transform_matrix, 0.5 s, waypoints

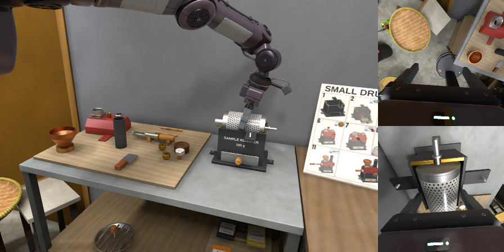R 436 -646 144, 6 25 -96, -96 26 1, 96. L 462 210 353, 0 0 -100, 0 -100 0, 110. Base. Camera -402 -496 439, 93 4 -36, 5 -100 2
right matrix: -0.256 -0.965 0.063 0.436 -0.930 0.263 0.255 -0.646 -0.262 0.007 -0.965 0.144; gripper: 0.096
left matrix: 1.000 0.001 -0.002 0.462 0.001 -1.000 0.001 0.210 -0.002 -0.001 -1.000 0.353; gripper: 0.110
base: 0.000 0.000 0.000

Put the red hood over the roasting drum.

right matrix: -0.129 -0.990 0.052 0.451 -0.962 0.138 0.235 -0.601 -0.240 -0.020 -0.970 0.195; gripper: 0.056
left matrix: 1.000 0.001 -0.002 0.462 0.001 -1.000 0.000 0.210 -0.002 0.000 -1.000 0.353
